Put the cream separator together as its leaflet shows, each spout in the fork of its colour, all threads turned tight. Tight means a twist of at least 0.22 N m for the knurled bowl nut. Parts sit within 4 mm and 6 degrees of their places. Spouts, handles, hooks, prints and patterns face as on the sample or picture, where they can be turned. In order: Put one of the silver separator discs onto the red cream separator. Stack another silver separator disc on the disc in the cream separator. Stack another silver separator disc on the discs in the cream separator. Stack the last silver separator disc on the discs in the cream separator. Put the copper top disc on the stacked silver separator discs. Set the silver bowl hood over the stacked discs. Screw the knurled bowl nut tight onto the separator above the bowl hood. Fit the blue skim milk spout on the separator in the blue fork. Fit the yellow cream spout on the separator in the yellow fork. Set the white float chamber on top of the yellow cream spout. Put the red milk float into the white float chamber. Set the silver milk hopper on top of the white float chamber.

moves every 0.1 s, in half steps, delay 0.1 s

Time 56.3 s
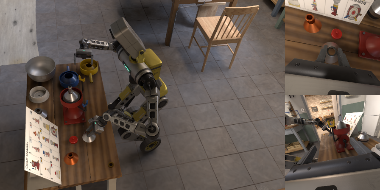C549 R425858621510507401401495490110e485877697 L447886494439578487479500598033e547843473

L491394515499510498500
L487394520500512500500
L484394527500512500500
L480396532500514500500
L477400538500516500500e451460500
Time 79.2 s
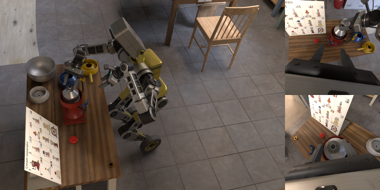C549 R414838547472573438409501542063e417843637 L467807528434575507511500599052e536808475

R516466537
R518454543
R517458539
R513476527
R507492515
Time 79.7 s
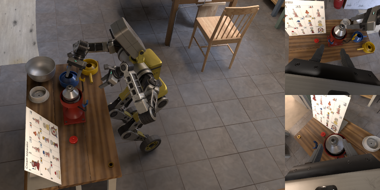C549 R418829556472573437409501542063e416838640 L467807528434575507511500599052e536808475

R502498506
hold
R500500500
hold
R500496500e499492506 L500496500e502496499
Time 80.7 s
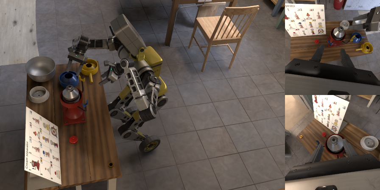C549 R419819558472573437409501542063e416828641 L467798528434575507511500599052e535799475

R500466500e500468500 L500466500e500466500
R500466500e501468502 L500466500e500466500
R500468500e501466502 L500468500e502466499
R500470500e500468504 L500470500e503466498
R500480500e502476506 L500480500e505474497
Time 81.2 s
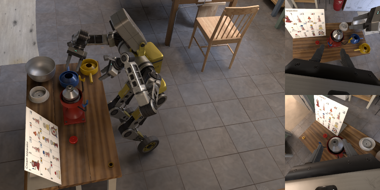C549 R419810558472573438409501542063e416819642 L467789528434575507511500599052e535790475

hold
hold
hold
hold
hold
L501510497500498500508
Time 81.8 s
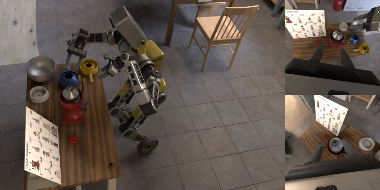C549 R419809558472573438409501542063e416818642 L467788528434575507511500599052e536789475

L502524492499496498500
L505546482500494496500
L507568474500490493500
L509584461501486490500
L512592455500484488500
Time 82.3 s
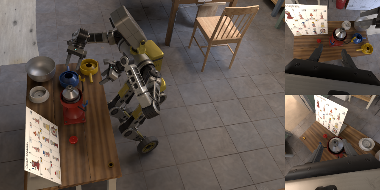C549 R419809558472573438409501542063e416818642 L468798524436577503506500600060e540793473

L513596449500482486500
L513594446502478485500
L516594443501476483500
L517592442501476483500
L517590442503474482500
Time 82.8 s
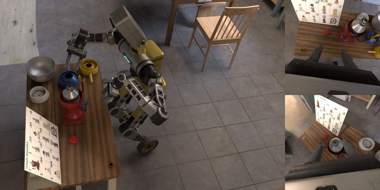C549 R419809558472573438409501542063e416818642 L472826509449585492485500599060e555806472

L518590439506472480500
L518588439506470480500
L518586439506470480500
L518584439509470480500
L519582436510470482500e511508502
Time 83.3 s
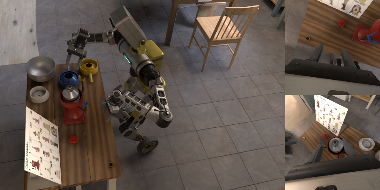C549 R419809558472573438409501542063e416818642 L477850492469594486459500591060e560811473

L520582435510470482500
L520580435511472484500
L518580434509474485500
L518580432510474486500
L518578432510476489500
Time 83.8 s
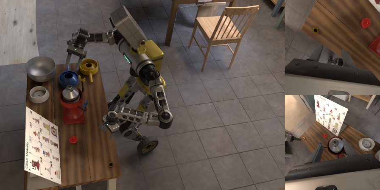C549 R419809558472573438409501542063e416818642 L482873474488599490436500577060e560815473

L519576429510480489500
L516572428509482492500
L516568431507484493500
L515558441506488494500
L512548452504490495500
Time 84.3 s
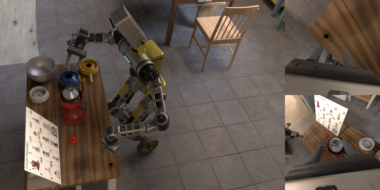C549 R419809558472573438409501542063e416818642 L487893455498600498424500565060e555820473

L507534470503492498500
L503524486502496499500
L501510494
hold
hold
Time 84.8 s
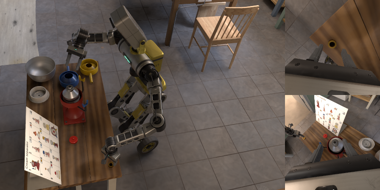C549 R419809558472573438409501542063e416818642 L488900450500600500421500561060e553823473

L500500500
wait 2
L501508502
L503520501
L503534501502498499500
L501542502
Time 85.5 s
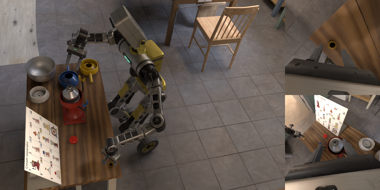C549 R419809558472573438409501542063e416818642 L488904450500600500420500561060e552824474

L501540502
L501534502
L500524500
L500516500e493502500
L500508500e494498499
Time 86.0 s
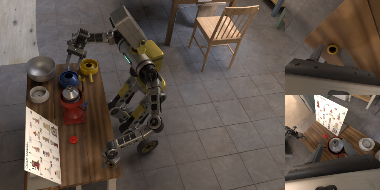C549 R419809558472573438409501542063e416818642 L489912450500600501420500560060e549827474

Le496496498
L500500500
hold
hold
hold
L500500500500500500465
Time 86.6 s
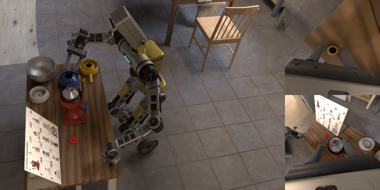C549 R419809558472573438409501542063e416818642 L488912450500600500420500560060e549826474

hold
hold
hold
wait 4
R495502510 L500486500
R488504522500504500500 L498472501
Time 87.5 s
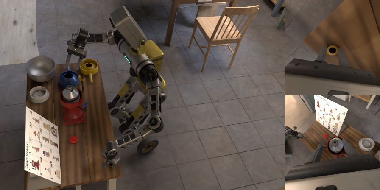C549 R419809558472573438409501542063e416818643 L489912450500600500420500560035e549826474

R478510540500508500500 L489454512500494500500
R467520556500510500500 L479442527500488500500
R459532571500514500500 L465432546500484500500
R456542580502520499500 L455426559500480500500
R454550581502524499500 L450426567500476500500
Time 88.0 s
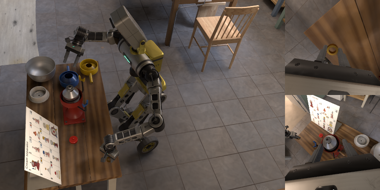C549 R411814573466573441414501551063e419823660 L483898458500600500415500552035e550821473

R456554580502526499500 L448430568502474499500
R458556576502524499500 L445432570502470499500
R461556570503522501500 L445434570500468500500
R468552558503516501500 L446436572500466500500
R476546544500510500500 L446438572500464500500
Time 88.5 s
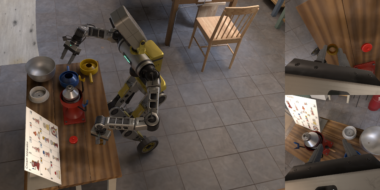C549 R400829593454574451427500568063e430826683 L469878476500600500404500528035e539819473

R486536526500506500500 L445440570500462500500
R493524511500504500500 L447442569502460499500
R498512504 L450444567502460499500
L449446565500462500500e431478518
L448446568500462500500
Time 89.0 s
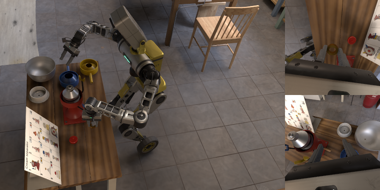C549 R397836598452574452430500571063e435825689 L454862496500600500400500492035e521816476

L447448569501462502500
L444448573501462502500
L443448574500462500500e425460538
L440446578500464500500e426448547
L440448578500466500500e428446555
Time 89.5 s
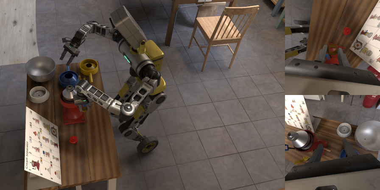C549 R397836598452574452430500571063e434826689 L441850513500600500408500461035e505809483

L439452579501468502500e434446561
L439456579501470502500e435456569
L438460582498474501500
L440466581498478501500
L445478570501482502500
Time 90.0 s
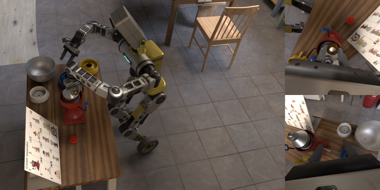C549 R397836598452574452430500571063e434826689 L423836538500600499424500435035e483795507

L455492557501486502500
L473506536501490502500
L486512519
L494508506500498500500
hold
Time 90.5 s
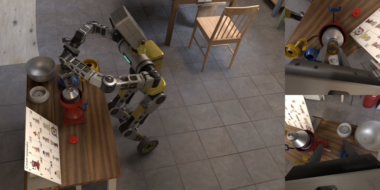C549 R397836598452574452430500571063e434826689 L415835549499600500431500428035e478795517

L500500500
hold
hold
L502506499
L502512499
L502518499
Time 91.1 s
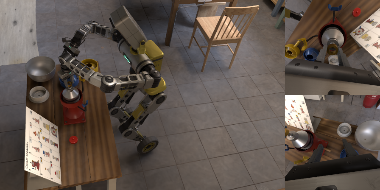C549 R397836598452574452430500571063e434826689 L415837549500600500431500427035e478796517

L502520499
L502518499501498502500
L500512500
L500506500500500500500
hold
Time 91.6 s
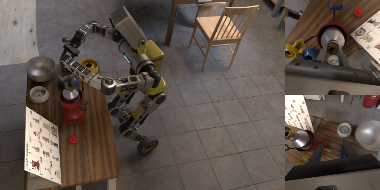C549 R397836598452574452430500571063e434826689 L415841548499600500432500427035e478798515

hold
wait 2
L500502500500546500500
L500502500500592500500
L501502502498608501500
L501502502498610501500
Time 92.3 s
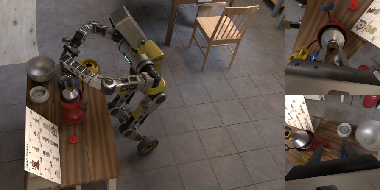C549 R397836598452574452430500571063e434826689 L415841548499600500407500462034e478798515

L501502502498610501500
L501502502497610499500
L501502502497610499500
L501502502500610500500
L501502502500610500500
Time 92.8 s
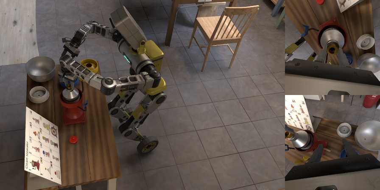C549 R397836598452574452430500571063e434826689 L415841548499600500420499560034e478798516

L503502501499610498500
L503502501499610498500
L503502501499610498500
L503502501499612498500
L503504501497612499500
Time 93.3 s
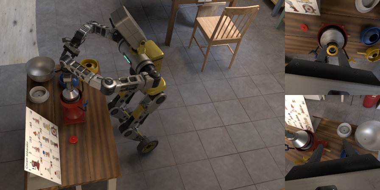C549 R397836598452574452430500571063e434826689 L414841548499600500510500600034e478798516

L503504501497610499500
L502502499499610498500
L502502499499610498500
L502502499500610500500
L502504499500610500500
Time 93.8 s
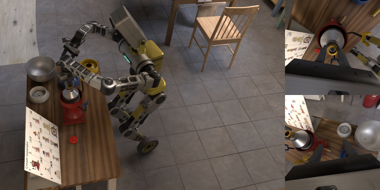C549 R397836598452574452430500571063e434826689 L415841549499600500590501543034e478798516

L502504499498610501500
L502504499498610501500
L502504499497610499500
L502504499497610499500
L500504500498610501500
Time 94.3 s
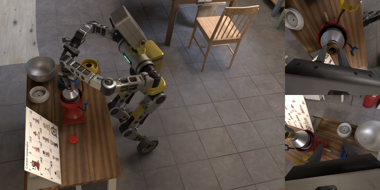C549 R397836598452574452430500571063e434826689 L415841549499600500583501445034e478799515

L500504500500610500500
L500504500499610498500
L500504500497610499500
L500504500498602501500
L500502500500564500500
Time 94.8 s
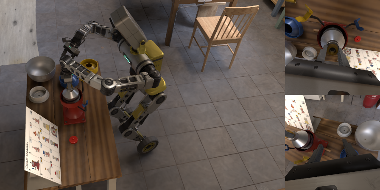C549 R397836598452574452430500571063e434826689 L415841548499600500506500400034e478799515

hold
L500502500500504500500
hold
hold
L500504500500498500512
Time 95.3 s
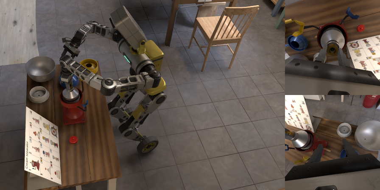C549 R397836598452574452430500571063e434826689 L415841548499600500477500403034e478799515

hold
hold
L500498500500500500500
L500498500500492500500
L500498500500454500500
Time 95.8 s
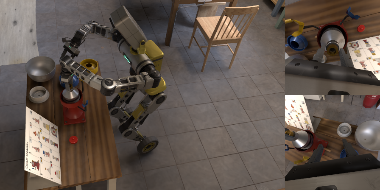C549 R397836598452574452430500571063e434826689 L415842548499600500478500402046e478799515

L500500500500414500500
L500500500500394500500
L498500501502390499500
L500500500502390499500
L500500500500390500500
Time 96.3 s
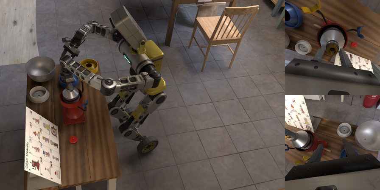C549 R397836598452574452430500571063e434826689 L415842548500600500558500419046e478799516

L500500500500390500500
L500500500500392500500
L500500500501390502500
L500500500501390502500
L500500500502390499500e500506500
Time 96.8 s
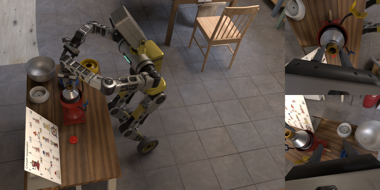C549 R397836598452574452430500571063e434826689 L415842548499600500600501508046e478798515

L500500500502390499500
L500502500500390500500
L500500500500390500500
L500500500500390500500
L500500500500390500500
